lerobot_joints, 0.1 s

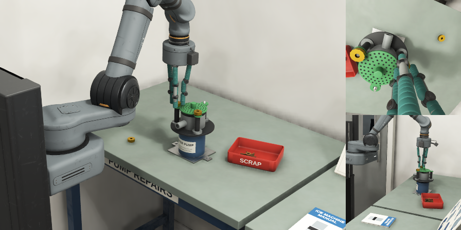R joints 18 -35 25 100 -17 64 119, 557 58 178, 0 1 -100, -87 49 1, 23. Torso joints 820. Base. Camera -686 -1116 912, 66 63 -42, 70 -72 2
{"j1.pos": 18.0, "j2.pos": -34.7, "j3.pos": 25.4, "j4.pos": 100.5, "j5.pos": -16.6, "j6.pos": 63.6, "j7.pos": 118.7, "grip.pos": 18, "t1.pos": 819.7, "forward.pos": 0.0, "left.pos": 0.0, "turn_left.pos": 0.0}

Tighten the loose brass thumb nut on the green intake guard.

{"j1.pos": 14.7, "j2.pos": -30.2, "j3.pos": 24.7, "j4.pos": 101.6, "j5.pos": -16.8, "j6.pos": 63.2, "j7.pos": 146.4, "grip.pos": 11, "t1.pos": 819.7, "forward.pos": 0.0, "left.pos": 0.0, "turn_left.pos": 0.0}
